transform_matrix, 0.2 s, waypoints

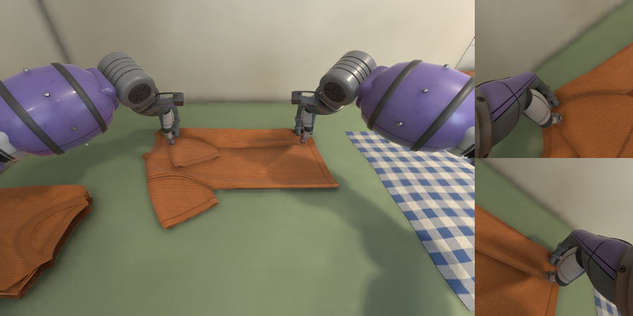R 707 -176 818, 5 0 -100, 100 0 5, 16, tips 15 31 124, 21 62 125, 4 63 125, -12 63 122. L 701 171 818, 6 0 -100, -100 0 -6, 16, tips 15 -31 124, 21 -62 125, 4 -62 125, -13 -64 122. Base. Head 0 39. Camera 219 0 1132, 78 0 -63, 0 -100 0
right matrix: 0.005 0.998 0.055 0.707 1.000 -0.005 0.000 -0.176 0.000 0.055 -0.998 0.818; gripper: 0.016; thumb: 0.015 0.031 0.124; index: 0.021 0.062 0.125; middle: 0.004 0.063 0.125; ring: -0.012 0.063 0.122
left matrix: -0.004 -0.998 0.055 0.701 -1.000 0.004 0.000 0.171 0.000 -0.055 -0.998 0.818; gripper: 0.016; thumb: 0.015 -0.031 0.124; index: 0.021 -0.062 0.125; middle: 0.004 -0.062 0.125; ring: -0.013 -0.064 0.122
base: 0.000 0.000 0.000
head: -0.002 0.680

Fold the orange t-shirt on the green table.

right matrix: 0.005 0.999 0.052 0.713 1.000 -0.005 -0.001 -0.176 -0.001 0.052 -0.999 0.814; gripper: 0.036; thumb: 0.015 0.021 0.125; index: 0.021 0.073 0.126; middle: 0.004 0.073 0.125; ring: -0.012 0.069 0.121
left matrix: -0.004 -0.999 0.053 0.707 -1.000 0.004 0.000 0.171 0.000 -0.053 -0.999 0.816; gripper: 0.037; thumb: 0.016 -0.020 0.125; index: 0.022 -0.074 0.126; middle: 0.003 -0.073 0.126; ring: -0.013 -0.069 0.122
